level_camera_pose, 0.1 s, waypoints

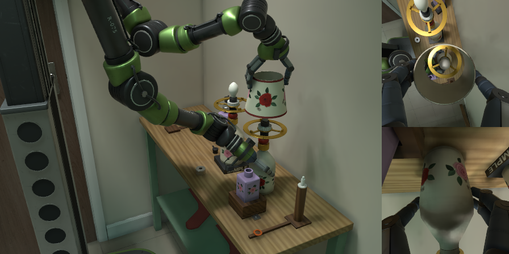R 225 699 1085, 59 74 33, -48 0 88, 84, tips 0 -50 145, 12 51 146, -12 51 146. L 229 387 1087, -2 96 26, 100 0 7, 97, tips 0 56 146, 12 -57 147, -12 -58 147. Base. Camera 792, -1 44 90, 100 3 0
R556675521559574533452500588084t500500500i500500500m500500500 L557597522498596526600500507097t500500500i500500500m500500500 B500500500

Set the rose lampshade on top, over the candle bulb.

R556675521560573534451500587069t500528498i500475499m500477499 L557606522498597526600500507083t500492501i500506501m500509501
